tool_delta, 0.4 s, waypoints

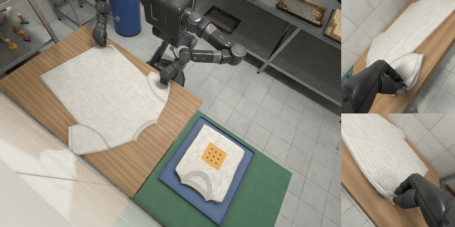R -356 928 924, -1 100 -3, -31 -4 -95, 0, tips 14 36 125, 20 52 126, 1 51 126, -13 47 121, -27 49 109. L 65 929 658, -3 100 -2, 84 4 54, 0, tips 14 -39 125, 21 -51 126, 4 -51 126, -12 -47 122, -27 -49 109. Base. Camera 945, 10 91 41, 99 -11 0

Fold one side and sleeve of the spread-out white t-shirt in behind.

R499500502500500501500t505537482i499481491m504487494r500500500l500501500 L499498502500500500500t505466483i499519491m501511495r500500500l499499500 B500500500
